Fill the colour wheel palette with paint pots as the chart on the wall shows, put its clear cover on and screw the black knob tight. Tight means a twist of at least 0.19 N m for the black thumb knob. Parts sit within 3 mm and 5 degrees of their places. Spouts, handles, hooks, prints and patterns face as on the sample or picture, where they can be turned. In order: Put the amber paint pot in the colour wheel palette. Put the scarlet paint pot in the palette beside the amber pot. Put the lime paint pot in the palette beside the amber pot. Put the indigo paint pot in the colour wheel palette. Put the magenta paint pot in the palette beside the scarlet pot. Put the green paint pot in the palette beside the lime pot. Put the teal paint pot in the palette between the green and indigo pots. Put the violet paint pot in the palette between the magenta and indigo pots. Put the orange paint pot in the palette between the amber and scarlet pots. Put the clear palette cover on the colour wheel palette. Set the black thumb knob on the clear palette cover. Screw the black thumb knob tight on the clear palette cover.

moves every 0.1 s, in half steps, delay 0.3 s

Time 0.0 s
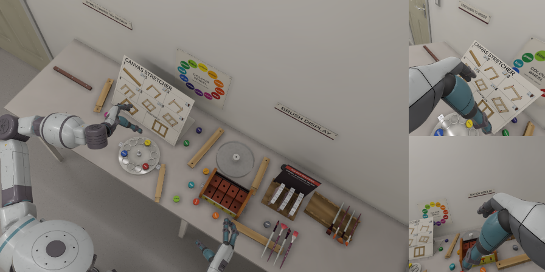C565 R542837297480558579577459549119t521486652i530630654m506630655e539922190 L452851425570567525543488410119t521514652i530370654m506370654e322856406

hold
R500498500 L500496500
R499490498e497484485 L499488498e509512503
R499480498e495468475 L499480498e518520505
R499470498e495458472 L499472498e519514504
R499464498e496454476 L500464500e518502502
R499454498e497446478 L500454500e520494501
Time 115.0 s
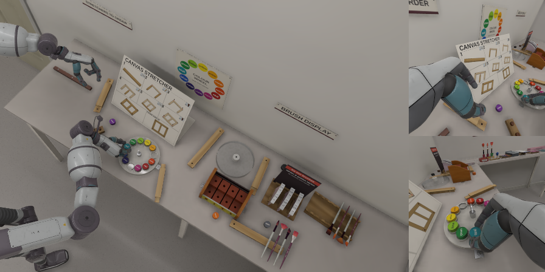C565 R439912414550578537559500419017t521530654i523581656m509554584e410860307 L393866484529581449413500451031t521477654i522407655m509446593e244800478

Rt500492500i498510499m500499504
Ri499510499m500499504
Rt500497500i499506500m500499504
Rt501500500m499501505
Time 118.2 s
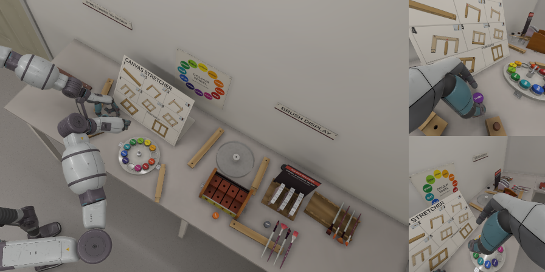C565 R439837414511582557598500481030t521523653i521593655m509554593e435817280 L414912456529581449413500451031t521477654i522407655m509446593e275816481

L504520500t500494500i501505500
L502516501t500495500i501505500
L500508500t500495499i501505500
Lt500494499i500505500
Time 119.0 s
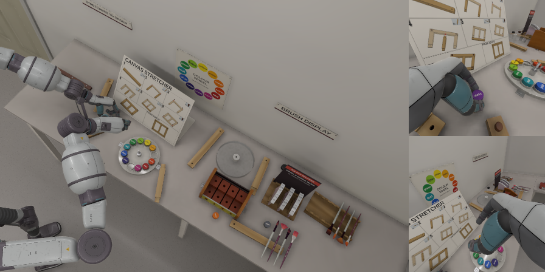C565 R439837414511582557598500481030t521523653i521593655m509554593e435817280 L415917456529581449413500451015t521466653i523417655m509446593e278818480

L500492500t501494499i501506499
L501476498t500494499m500500496
L506458487m500500496
L513446468500498500500m500500496
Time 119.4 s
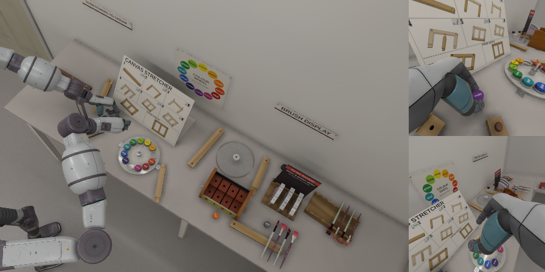C565 R439837414511582557598500481030t521523653i521593655m509554593e435817280 L415917456529581449413500451015t522467653i523418655m509446590e278818480

L523450446499494502500
L533466426501488503500m500499497e509530494
L539482414500486500500e524546489
L544490407501484498500e533556486
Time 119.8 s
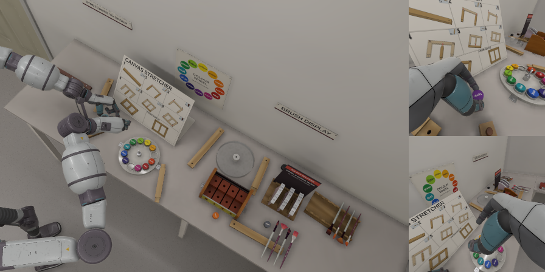C565 R439837414511582557598500481030t521523653i521593655m509554593e435817280 L417908452530581449413500450014t521466653i523418655m509446585e275817480

L543494404500482500500e542562482
L543496401500480500500e550564478
L543496401501480498500e560562474
L544498400501482498500e567562470
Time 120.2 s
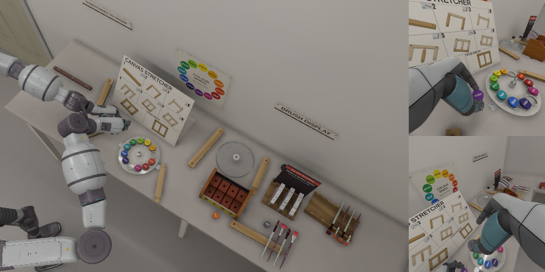C565 R439837414511582557598500481030t521523653i521593655m509554593e435817280 L425904434534581452419500441015t521466653i523418655m509445583e279825478

L544502400500482500500e573562464
L544502400500482500500e579560458
L543504401500484500500e580558454
L539514411500488500500e575556451
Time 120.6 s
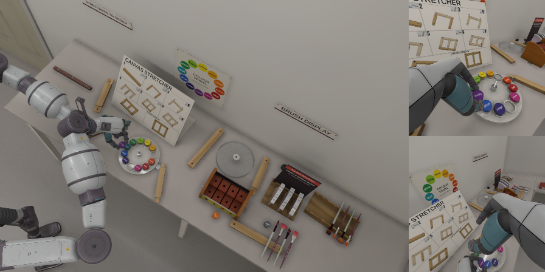C565 R439837414511582556598500481030t521523653i521593655m509554593e435817280 L434903414540581458428500431015t521466653i523418655m509445583e291838473

L531520430500490500500e560546455
L518528457e534532470
L505528482e514520483
L499518497
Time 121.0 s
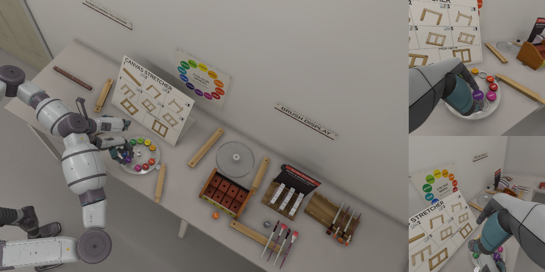C565 R439837414511582557598500481030t521523653i521593655m509554593e435818280 L443905395545581462436499424015t521466653i523418655m509445583e307850464

L499504502501500498500
hold
hold
L501506503500496500500
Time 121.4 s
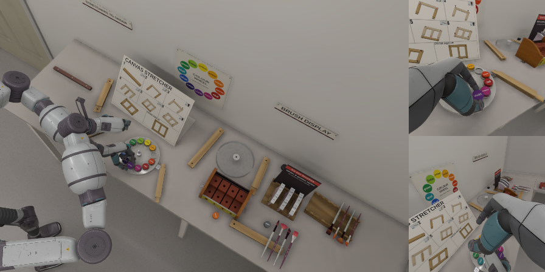C565 R439837414511582557598500481030t521523653i521593655m509554593e435817280 L445909391545581462437500423015t521466653i523418655m509445583e312855460

L501512506500494500500
L500516504
L499514502500498500500t502495499
L500512500
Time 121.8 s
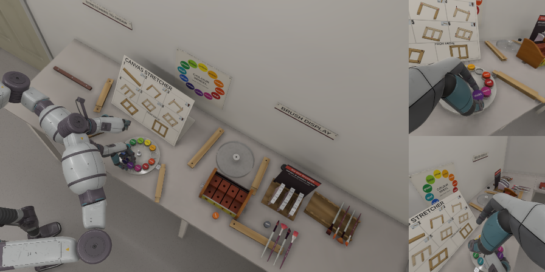C565 R439837414511582557598500481030t521523653i521593655m509554593e435817280 L445909391546581463438500422015t521466653i523418655m509445583e312855459

L501510498
hold
hold
hold
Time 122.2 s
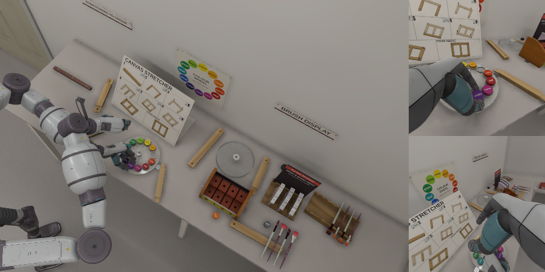C565 R439837414511582557598500481030t521523653i521593655m509554593e435817280 L445913392547581464439500421015t522466653i523418655m509445583e311857458

Lt500497499i500503499
Lt499500500i500501500
L500500500t500501500i500499500
Li500499500
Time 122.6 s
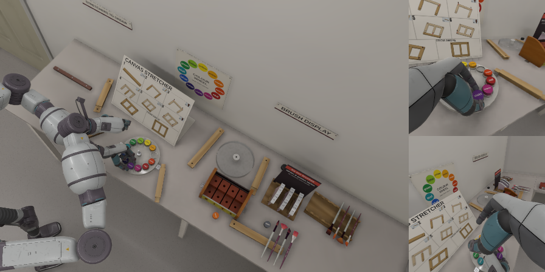C565 R439837414511582557598500481030t521523653i521593655m509554593e435817280 L445913392547581464439500421015t522466653i523418655m509445583e311858458

Lt501501500i500499500
Lt501501500i500499500
Lt500505500i499495500m500500501
Lt500508500i499492499m500501505
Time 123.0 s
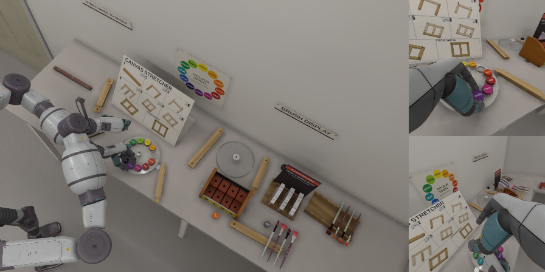C565 R439837414511582557598500481030t521523653i521593655m509554593e435817280 L445913392547581464439500421017t522468653i523417655m509445583e311858458

Lt499508500i499492499m500500507
Lm499500507
Lm499500505
hold
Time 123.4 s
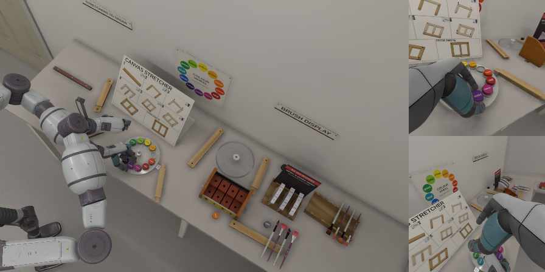C565 R439837414511582557598500481030t521523653i521593655m509554593e435817280 L445913392547581464439500421023t522472653i522412655m509445584e311858458

Lm500500502
L500498500
R500492500 L500490500
R500476500 L500476500e505484508
R499454502 L503464502500496500500
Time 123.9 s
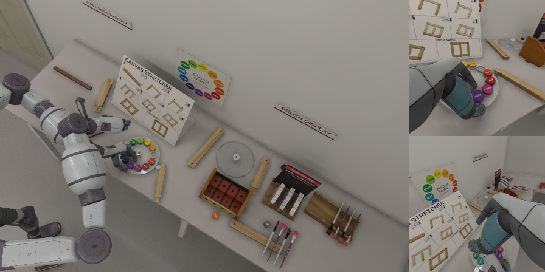C565 R439837414511582557598500481030t521523653i521593655m509554593e435817280 L445913392547581464439500421030t521477653i522407654m508446592e311858458

R500432500 L505458503500490500500
R500422500e504456512 L509464504499482502500
R500416500e505450510 L515466507500472500500
R500428500e502456511 L521468509500466500500
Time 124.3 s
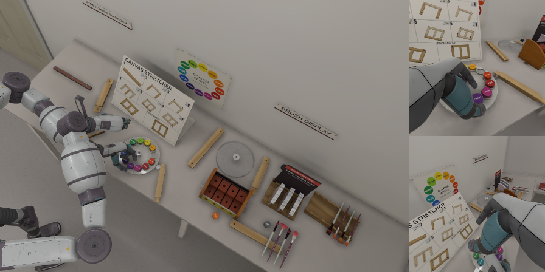C565 R439832414511582557598500481030t521523653i521593655m509554593e435815281 L445909392548581465440500420031t521477653i522407654m508446593e312855459

R501448498 L522474510500462500500
R502468501 L527476513500460500500
L531482515503460499500e558516459
R500498500 L533490515503460499500e562514456
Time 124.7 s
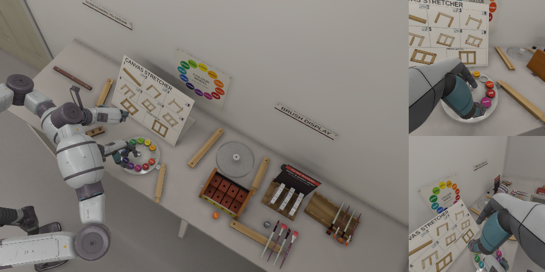C565 R439816414511582557598500481030t521523653i521593655m509554593e436806283 L448901394553580473455499411031t521477653i522407654m508446593e317857456

L535496516503460499500e560516451
L535502516500460500500e556516446
L535508516500462500500e554514447
L532512516503468499500
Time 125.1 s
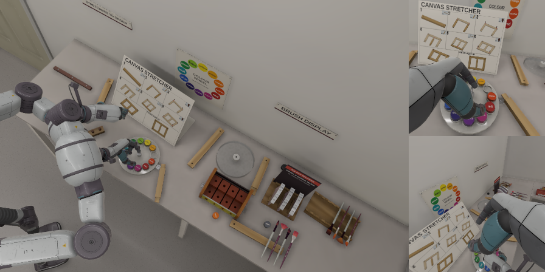C565 R439812414511582556598500481030t521523653i521593655m509554593e436804284 L454898397559580489482500402031t521477653i522407654m508446593e328860448

L528514516503476499500
L523510512501486498500
L510506507500494500500
hold
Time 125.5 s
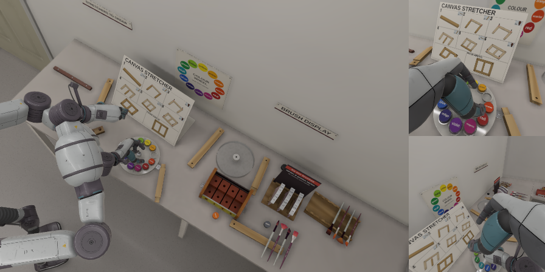C565 R439812414511582556598500481030t521523653i521593655m509554593e436804284 L461899401560580504507500400031t521477653i522407654m508446593e339863438

hold
R500500500
B502498498
L502500501 B508493491
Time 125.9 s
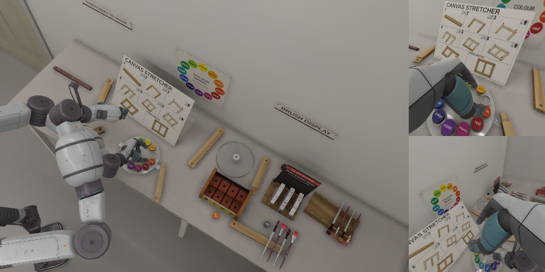C565 R439812414511582557598500481030t521523653i521593655m509554593e436804284 L464900403559580508514500401031t521477653i522407654m508446593e341864434

B516486482
B525479473
B532473465
B538468458
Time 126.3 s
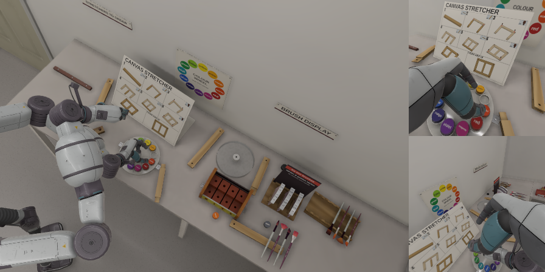C565 R440811413512582556598500480030t521523653i521593655m509554593e437804282 L465900402560580507513500401031t521477653i522407654m508446593e344864434

B541464454
B542463453
B541464454
B538466457
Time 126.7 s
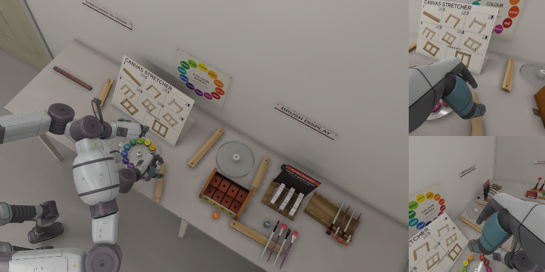C565 R461812397516582555596500472030t521523653i521593655m509554593e449804263 L485900383560580502505500400031t521477653i522407654m508446593e371864423

B534470462
B528476469
B521483477
B512490486
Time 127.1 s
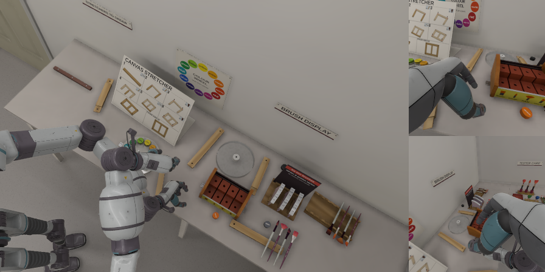C565 R497812361524582553591501458030t521523653i521593655m509554593e463804235 L519900345559580494490500401031t521477653i522407654m508446593e407864404

hold
hold
hold
hold
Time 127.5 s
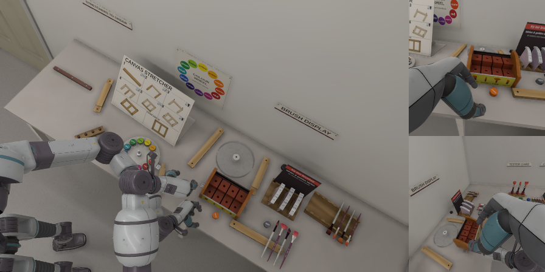C565 R513812342527582551588501452030t521523653i521593655m509554593e469804219 L533901324559580490483500401031t521477653i522407654m508446593e425864392

hold
hold
hold
hold
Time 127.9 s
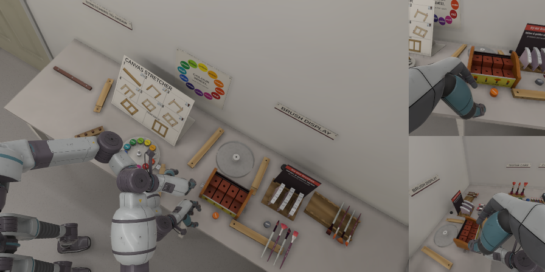C565 R511811343528582551588500452030t521523653i521593655m509554593e468804220 L531900325559580490483500401031t521477653i522407654m508446593e425864392

hold
hold
L512504501500496500500
L526508503500490500500
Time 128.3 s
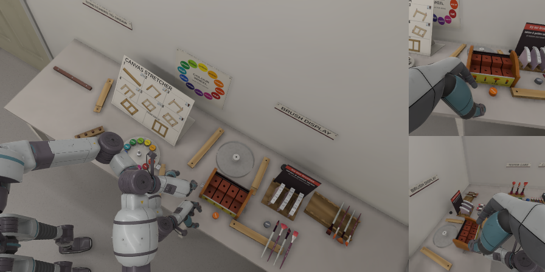C565 R512812342528582551588500452030t521523653i521593655m509554593e469804219 L532900324559580490483500402031t521477653i522407654m508446593e425864392

L532508503500480500500
L531508502501470498500
L531508502501464498500e531500432
L531510500501462498500e532494426
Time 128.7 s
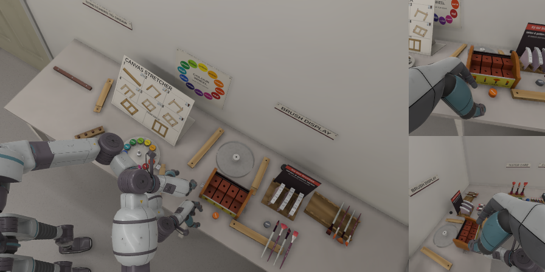C565 R511812343528582550588500452030t521523653i521593655m509554593e469804219 L533901325559580491485500401031t521477653i522407654m508446593e426864390

L533508501502462501500
L533508501502462501500
L531510502501462498500
L531514502501464498500
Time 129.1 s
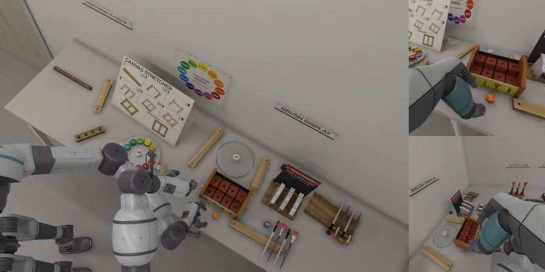C565 R511812343528582550587500452030t521523653i521593655m509554593e469804219 L541903326560580505509499400031t521477653i522407654m508446593e432865376

L531512502502464499500
L531514502502464499500
L527518499500470500500e531456417
L523522500500478500500e530450434
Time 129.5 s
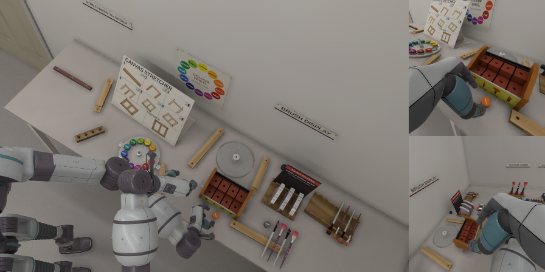C565 R512812343528582550587500452030t521523653i521593655m509554593e469804219 L547905327558579519533499406031t521477653i522407654m508446593e438862359

L516522502501486498500e522460456
L508526502e511478476
L501518502e504492493
Le502498501
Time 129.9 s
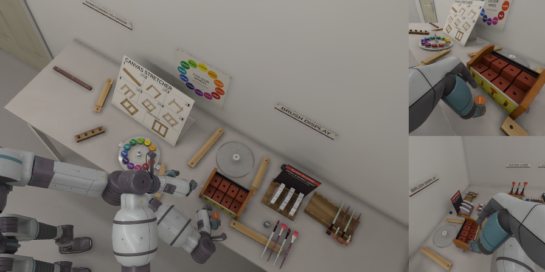C565 R512812342528582550587500452030t521523653i521593655m509554593e469804219 L553909328551579534555500417031t521477653i522407654m508446593e444854341

hold
hold
hold
hold
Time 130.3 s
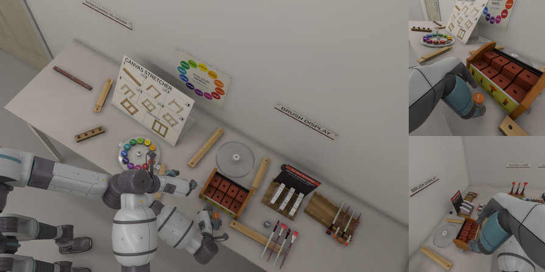C565 R511811343528582551588500452030t521523653i521593655m509554593e468804219 L554912329551579535557500418031t521477653i522407654m508446593e445851338

L501508502t500496500i500502500
L503518505t500495500i500504500e504494493
L503522505t500495500e506492491
L503516503t500496500i500504500e506492493
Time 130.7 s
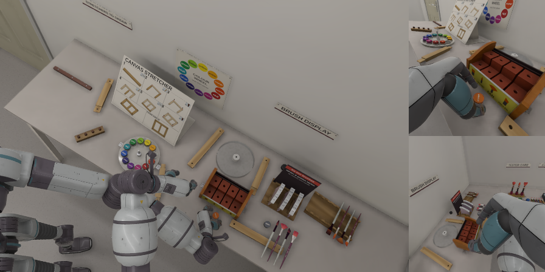C565 R512812343528582551588500452030t521523653i521593655m509554593e468804219 L554912329551579535557500418031t521477653i522407654m508446593e445851338

L502510501t500496500i500504500e503496495
L502504501t500496500i500504500e504494499
Lt500496500i501504500e504494501
Lt500496500i501504500
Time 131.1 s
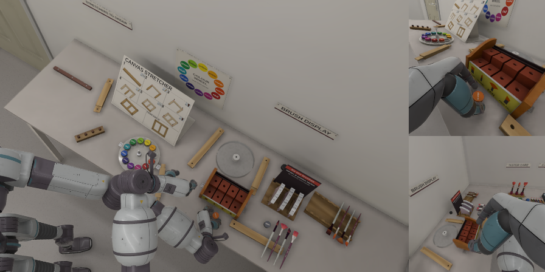C565 R512812343528582550588500452030t521523653i521593655m509554593e468804219 L554916330551579535557500418024t522472653i522411654m508446593e446850337

R500500500 Lt500496500i501504500
Lt500496500i500504500
Lt500499500i499500500
Lt500496499i500503499m500500498
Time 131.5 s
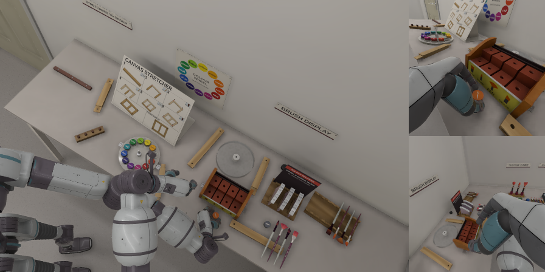C565 R511812343528582551588500452030t521523653i521593655m509554593e468804219 L555917330551579535557500418017t522468653i523415654m508446593e446849337

Lm500501496
Lt500495499i501505499
Lm500500496
Lm500500496
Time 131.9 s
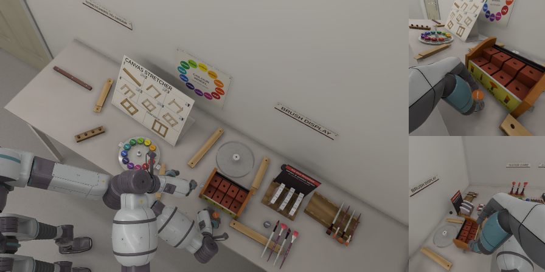C565 R511812343528582551588500452030t521523653i521593655m509554593e468804219 L555917330551579535557500418015t522466653i523416654m508446592e446849337

Lm500500496
L500496500
L500482500m500499497
L500464500e509486527
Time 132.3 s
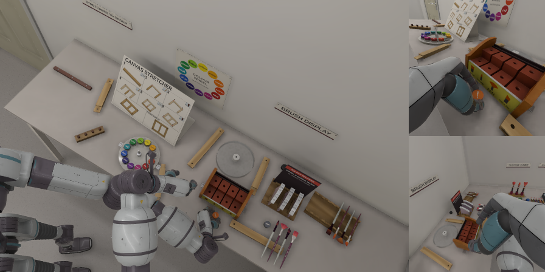C565 R511812343528582551588500452030t521523653i521593655m509554593e468804219 L555917330551579535557500418014t522466653i523417654m509446587e446849337

L496444501500506500500
L491434504499512502500
L486428507499522502500
L479428507500530500500
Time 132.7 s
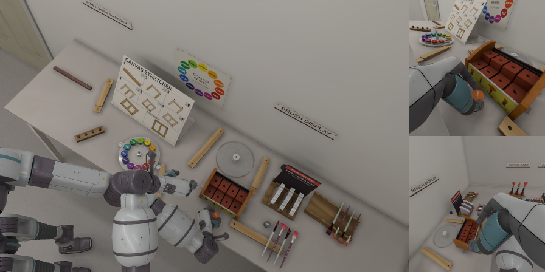C565 R512811343528582551588500452030t521523653i521593655m509554593e469804219 L555913330551579535557500418014t522466653i523417654m509445583e447848339

L473432507500536500500e487488617
L468436510500538500500e485482616
L462440519500540500500e476480620
L455450529499540502500e467484624
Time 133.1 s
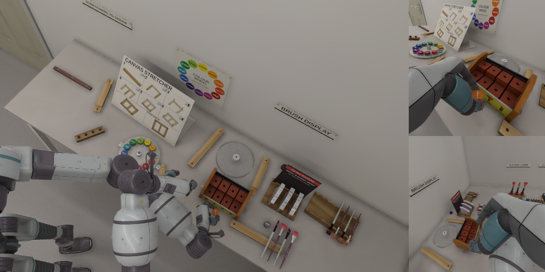C565 R512812343528582551588500452030t521523653i521593655m509554593e469804219 L551897330556579525542500409014t522466653i523417654m509445583e447847358

L450458540499538502500e458482625
L448468548499538502500e450480625
L449476552500540500500e441480625
L450480555498540499500e434478623
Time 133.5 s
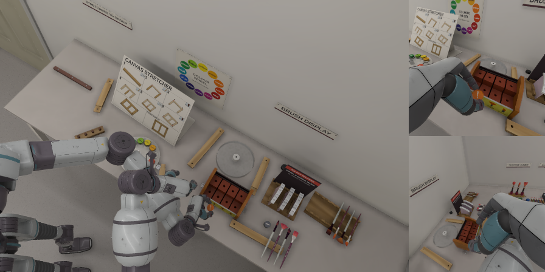C565 R512812343528582551588500452030t521523653i521593655m509554593e469804219 L544886333561579511518500402014t522466653i523417654m509445583e442843383

L448488556498540501500e424476618
L449488559499540502500e418472612
L449490559500540500500e413468607
L449494559498540499500e408468604
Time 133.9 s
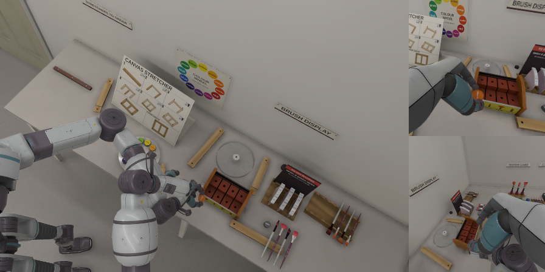C565 R511812343528582551588500452030t521523653i521593655m509554593e469804219 L532880344561579492487500401014t522466653i523417654m509445583e430839408

L449494559498540501500e401464598
L451494559498540501500e397462588
L451498559498540499500e393458581
L451506559498540499500e393460573
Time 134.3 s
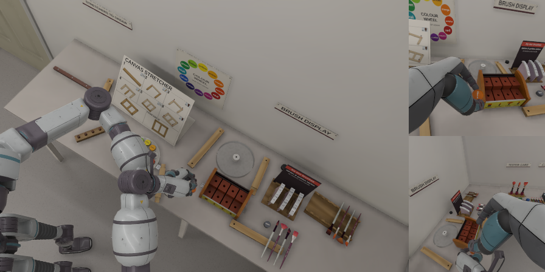C565 R511812343528582551588500452030t521523653i521593655m509554593e469804219 L523879353557579478463501407014t522466653i523417654m509445583e413833431

L453508560498540499500e394458564
L455510560498540499500
L455516560498540499500
L455522558499540502500
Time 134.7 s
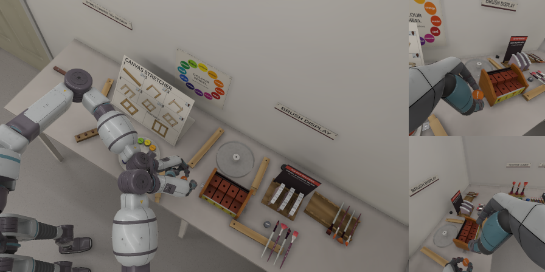C565 R511812343528582551588500452030t521523653i521593655m509554593e469804219 L512879365549579463439500421014t522466653i523417654m509445583e392825447

L458526557499540502500
L460526557498540499500
L461530554498538499500
L465530553498536499500
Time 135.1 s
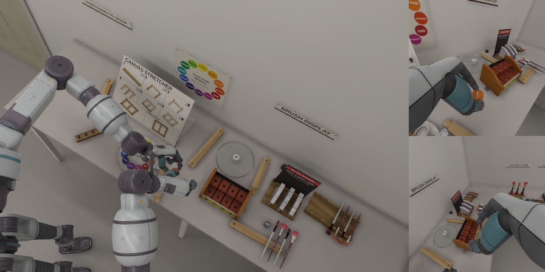C565 R511812343528582551588500452030t521523653i521593655m509554593e469804219 L501882377534580450417500444014t522466653i523417654m509445583e372817457

L473524545498530499500
L478520535498524499500
L481518530499520502500
L482518528499520502500
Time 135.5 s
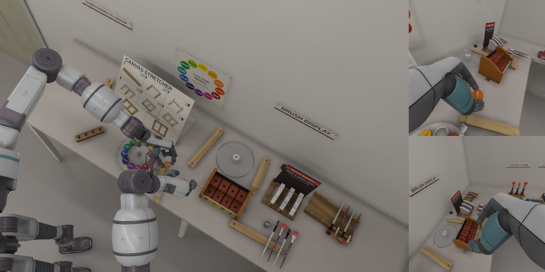C565 R511812343528582551588500452030t521523653i521593655m509554593e469804219 L493888386521579443406500465014t522466653i523417654m509445583e361811461

L482518528500520500500
L480520528500520500500
L480522528500522500500
L478522529500524500500e488526499
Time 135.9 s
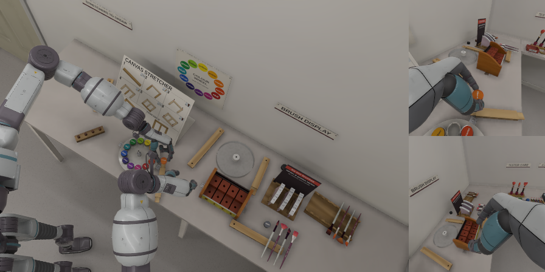C565 R512812343528582551588500452030t521523653i521593655m509554593e469804219 L488892393510579440402500483014t522466653i523417654m509445583e358807462

L474528534500528500500
L468536541500532500500
L468538543498532499500
L469544539498526499500
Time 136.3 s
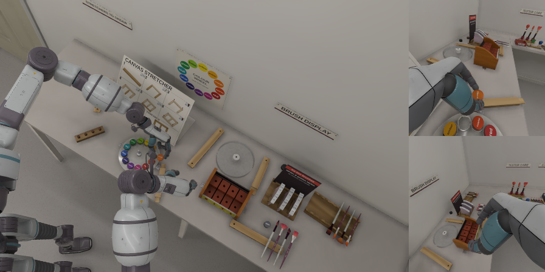C565 R511812343528582551588500452030t521523653i521593655m509554593e469804219 L483897400501579439400500499014t522466653i523417654m509445583e356810462

L479544525500514500500
L489538511500506500500
L497520503
hold
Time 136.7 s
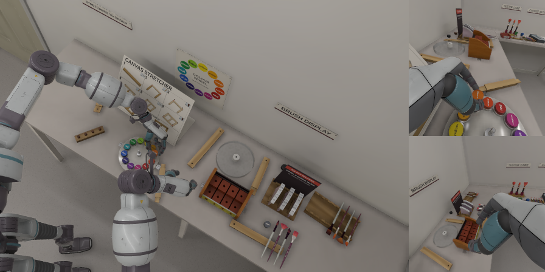C565 R511812343528582550588500452030t521523653i521593655m509554593e469804219 L476905408489579439402500518014t522466653i523417654m509445583e356815461

hold
hold
L500508500500498500500
L501514498
